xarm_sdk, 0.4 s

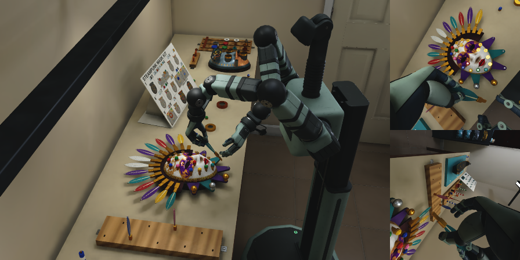R 392 82 243, 74 -20 -65, 27 96 1, 44, tips 13 11 105, 20 68 105, 5 68 105, -8 34 55. L 467 66 276, -55 18 -82, -76 31 58, 0, tips 12 -32 104, 17 -43 105, 3 -41 106, -10 -38 102. Base. Camera 615 1317 1249, -7 -80 -59, -99 10 -1
right.set_servo_cartesian([392.0, 81.8, 242.9, 179.1, 49.7, 163.8])
right.set_gripper_position(463)
right.move_thumb(12.6, 11.1, 104.7)
right.move_index(19.9, 67.7, 105.3)
right.move_middle(5.2, 67.6, 105.1)
right.move_ring(-8.3, 34.1, 55.4)
left.set_servo_cartesian([467.4, 66.1, 276.4, 144.8, -1.9, -111.1])
left.set_gripper_position(0)
left.move_thumb(12.4, -31.8, 104.0)
left.move_index(16.9, -42.8, 104.8)
left.move_middle(3.2, -41.2, 105.5)
left.move_ring(-10.3, -38.2, 102.1)
base.move(0.0, 0.0, 0.0)

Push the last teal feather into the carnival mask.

right.set_servo_cartesian([390.0, 85.1, 244.0, 179.6, 50.1, 164.5])
right.set_gripper_position(464)
right.move_thumb(12.3, 11.5, 104.7)
right.move_index(19.8, 67.9, 105.3)
right.move_middle(5.1, 67.7, 105.1)
right.move_ring(-8.3, 34.1, 55.5)
left.set_servo_cartesian([467.1, 64.5, 276.9, 144.8, -1.8, -111.2])
left.move_thumb(12.0, -41.9, 100.7)
left.move_index(16.9, -36.8, 102.8)
left.move_middle(4.1, -36.9, 102.5)
left.move_ring(-10.3, -38.1, 102.1)
base.move(0.0, 0.1, 0.0)
